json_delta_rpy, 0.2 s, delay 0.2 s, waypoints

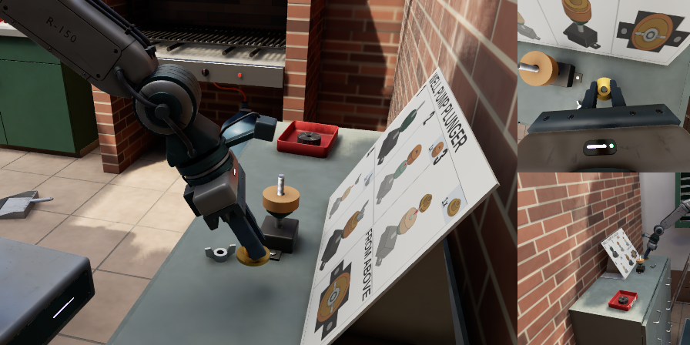R 499 153 73, 44 15 -89, 33 -94 0, 23. Camera 656 -344 432, -27 86 -44, 95 30 2

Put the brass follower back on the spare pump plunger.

{"arm": {"position": {"x": 22.2, "y": 61.8, "z": 61.2}, "rotation": {"roll": 0.0, "pitch": 0.0, "yaw": 5.5}, "grip": 0.11}}
